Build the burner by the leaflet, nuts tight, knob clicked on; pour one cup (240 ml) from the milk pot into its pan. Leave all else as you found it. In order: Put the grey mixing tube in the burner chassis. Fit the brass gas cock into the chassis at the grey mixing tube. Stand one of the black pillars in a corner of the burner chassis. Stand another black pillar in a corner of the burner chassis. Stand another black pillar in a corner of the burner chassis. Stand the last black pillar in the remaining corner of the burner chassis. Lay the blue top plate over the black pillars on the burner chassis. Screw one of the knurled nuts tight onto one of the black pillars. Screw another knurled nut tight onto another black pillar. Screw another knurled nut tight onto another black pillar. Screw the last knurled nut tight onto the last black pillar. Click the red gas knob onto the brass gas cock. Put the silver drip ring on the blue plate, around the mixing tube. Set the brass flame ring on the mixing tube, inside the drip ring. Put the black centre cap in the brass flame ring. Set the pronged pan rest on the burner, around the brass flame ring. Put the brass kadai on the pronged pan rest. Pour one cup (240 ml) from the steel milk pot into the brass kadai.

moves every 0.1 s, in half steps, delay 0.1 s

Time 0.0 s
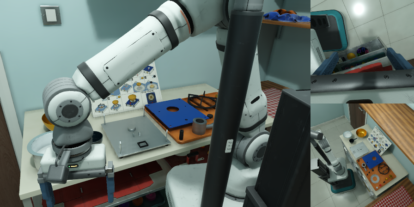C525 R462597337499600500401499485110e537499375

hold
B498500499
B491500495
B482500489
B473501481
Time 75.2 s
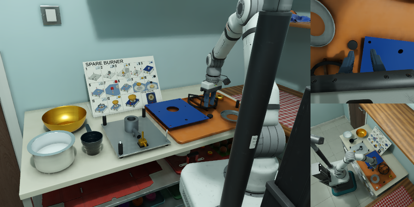C525 R574622516499600500422499438036e578504442

R597508573
R597508573
R597508575
R595508574
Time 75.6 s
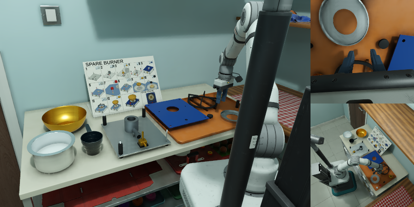C525 R594623530499600500422499438036e586511453

R595508574
R595508572
R592508569
R583506564
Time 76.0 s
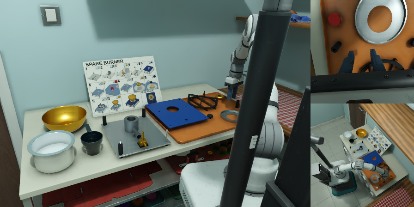C525 R613625545500600500422499438036e595521464

R564504548
R542502532
R520500516
hold
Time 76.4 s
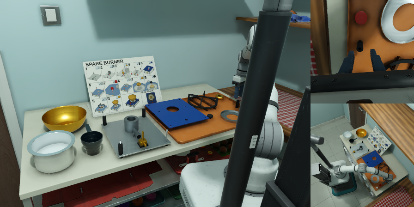C525 R625626554500600500422500438036e602531471

R502500501
hold
R500500500
R500506500
R501518498
R503534497
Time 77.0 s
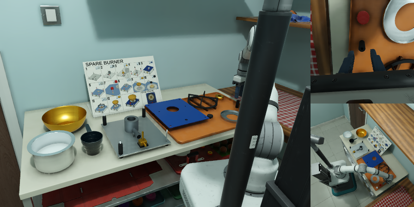C525 R626626555500600500422500438036e603532472

R503548497
R503550499
R501540498
R501522498
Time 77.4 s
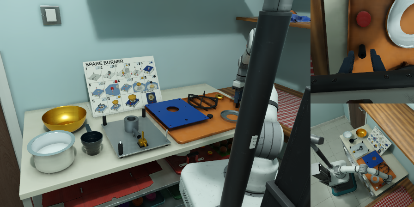C525 R626635554500600500422500438036e604535474

R501508498
hold
hold
hold
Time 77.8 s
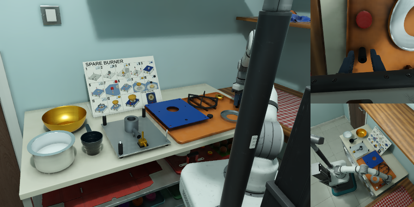C525 R626638554500600500422500438036e604536475

R500500500500500500495
hold
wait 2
R500498500500500500495
hold
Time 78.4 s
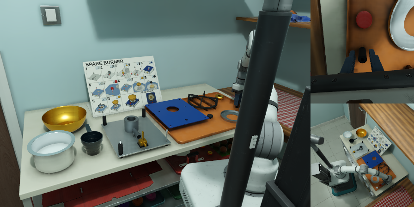C525 R626638554500600500422500438026e604536475

R500500500500500500495
hold
R500500500500500500495
hold
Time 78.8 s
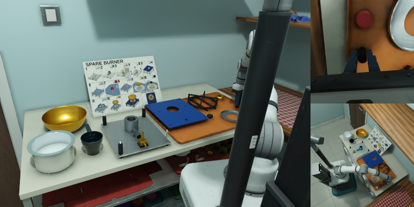C525 R626638554500600500422500438017e604536475

R500498500500500500495
hold
hold
R500500500500500500505
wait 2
R501484498
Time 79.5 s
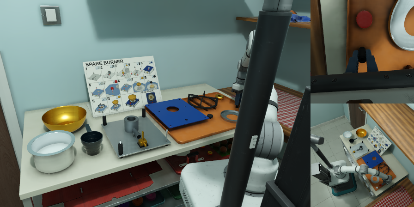C525 R626638554500600500422500438016e604536475

R501466498
R500434500
R498412499
R490394492
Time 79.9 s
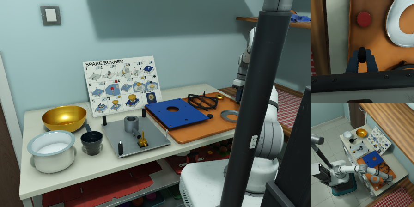C525 R626629554500600500422500438016e603533473

R477398481
R451428459
R426466440
R409492427
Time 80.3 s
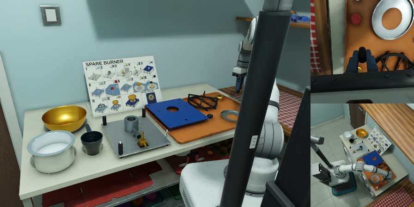C525 R620612549500600500422500438016e599523465

R408500425
R410502425
R410502425
R410504425
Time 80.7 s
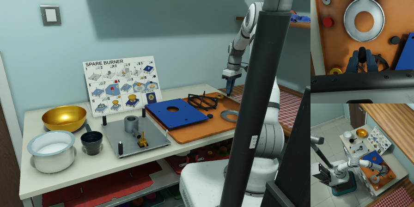C525 R601612534500600500422500438016e590511453

R410504425
R410504425
R410502425
R410502425
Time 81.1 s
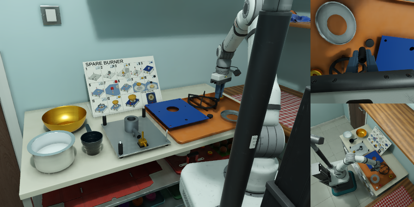C525 R583613519500600500422500438016e583504442

R410502425
R410504425
R410504425
R409504427500500500500
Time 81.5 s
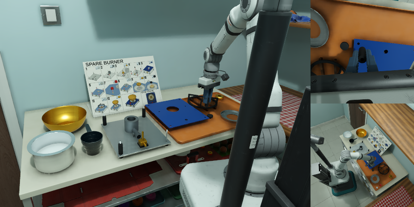C525 R564614503500600500422500438016e577499431

R409502427
R410504425
R410504425
R409504427
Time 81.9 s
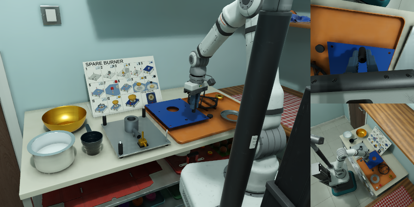C525 R546615488501600501422501438016e572497422

R409502427
R409502427
R409502427
R415504434
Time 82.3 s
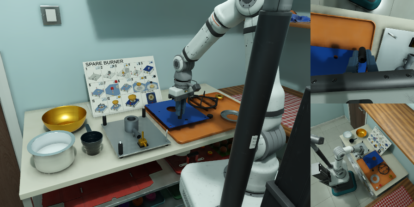C525 R528615473500600501422501438016e568496416

R425504442
R442502454
R456500468
R476500483
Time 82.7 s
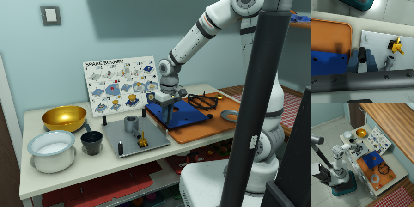C525 R514616462500600500422500438016e564496413

hold
hold
hold
R514504486497500501500
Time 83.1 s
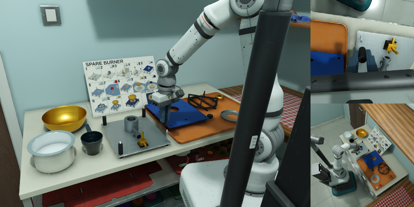C525 R512616461500600500422500438016e563496413

R524510475496500505500
R522514480495500507500
R508516496496500505500
R498518506
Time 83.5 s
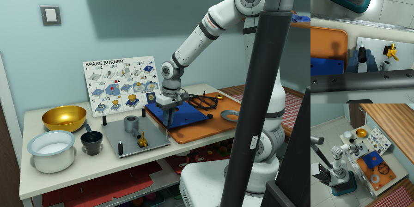C525 R515618457496600498422496438016e565495411

R496516505
R497508501
hold
hold
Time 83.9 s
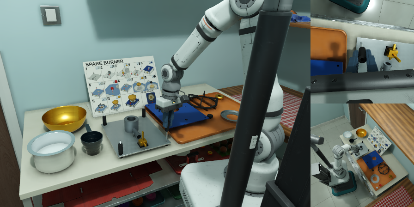C525 R515621458496600497422495438016e563496414

R502502501
R504506501
R504512501
R502520501
R500530500503500497500
